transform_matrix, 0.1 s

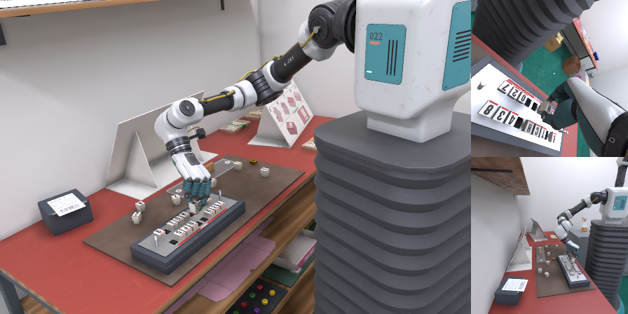R 342 -358 108, 26 5 -96, -26 96 -2, 10, tips 15 29 124, 15 63 126, 7 45 63, -10 43 56, -22 42 51. Base. Camera 736 485 637, -49 -77 -40, -83 56 -7
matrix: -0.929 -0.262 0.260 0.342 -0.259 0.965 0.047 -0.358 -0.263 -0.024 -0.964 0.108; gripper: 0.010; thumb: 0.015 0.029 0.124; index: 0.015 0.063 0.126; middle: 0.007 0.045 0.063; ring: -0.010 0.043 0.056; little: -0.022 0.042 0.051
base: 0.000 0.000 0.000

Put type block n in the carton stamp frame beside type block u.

matrix: -0.912 -0.334 0.239 0.341 -0.321 0.943 0.091 -0.351 -0.255 0.007 -0.967 0.087; gripper: 0.000; thumb: 0.016 0.042 0.121; index: 0.017 0.050 0.121; ring: -0.010 0.043 0.055; little: -0.021 0.041 0.051
